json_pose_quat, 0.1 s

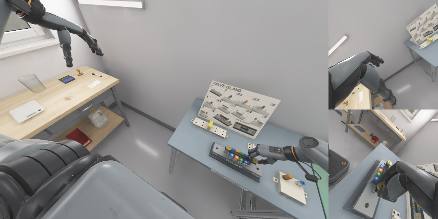R 538 -277 110, 0 0 -100, 4 100 0, 17, tips 16 27 123, 25 62 125, 6 60 124, -14 42 56. L 329 508 553, 0 0 -100, -100 0 0, 96, tips 17 13 122, 29 -106 123, 6 -107 125, -18 -107 121. Base. Camera 118 40 721, 58 35 -73, 51 -86 0
{"right": {"position": [0.538, -0.277, 0.110], "rotation": [0.002, -0.022, -1.000, 0.002], "gripper": 0.017, "thumb": [0.016, 0.027, 0.123], "index": [0.025, 0.062, 0.125], "middle": [0.006, 0.060, 0.124], "ring": [-0.014, 0.042, 0.056]}, "left": {"position": [0.329, 0.508, 0.553], "rotation": [0.000, 0.707, -0.707, 0.000], "gripper": 0.096, "thumb": [0.017, 0.013, 0.122], "index": [0.029, -0.106, 0.123], "middle": [0.006, -0.107, 0.125], "ring": [-0.018, -0.107, 0.121]}, "base": [0.000, 0.000, 0.000]}

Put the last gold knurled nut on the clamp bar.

{"right": {"position": [0.538, -0.276, 0.108], "rotation": [-0.001, -0.218, -0.976, -0.006], "gripper": 0.018, "thumb": [0.016, 0.026, 0.123], "index": [0.025, 0.063, 0.125], "middle": [0.006, 0.061, 0.124], "ring": [-0.013, 0.042, 0.057]}, "left": {"position": [0.330, 0.509, 0.553]}, "base": [0.000, 0.000, 0.001]}
